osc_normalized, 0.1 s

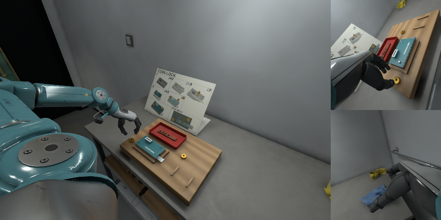R 425 -270 227, 36 77 -53, 92 -38 6, 96, tips 15 -12 123, 21 106 124, 4 106 125. L 285 584 105, 0 0 -100, -96 27 0, 31, tips 15 -24 124, 24 -70 125, 6 -70 126. Base. Head 55 34. Camera 124 72 570, 48 68 -55, 82 -58 0

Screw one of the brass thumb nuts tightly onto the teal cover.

[0.000, 0.000, 0.000, 0.000, 0.000, 0.000, -1.00, 0.000, 0.000, 0.000, 0.000, 0.000, 0.000, 0.000, 0.000, 0.000, -0.001, 0.007, -0.052, -0.001, 0.012, 0.030, 0.36, 0.000, 0.000, 0.000, 0.000, 0.000, 0.000, 0.000, 0.000, 0.000, 0.000, 0.000, 0.000, 0.000, 0.000]
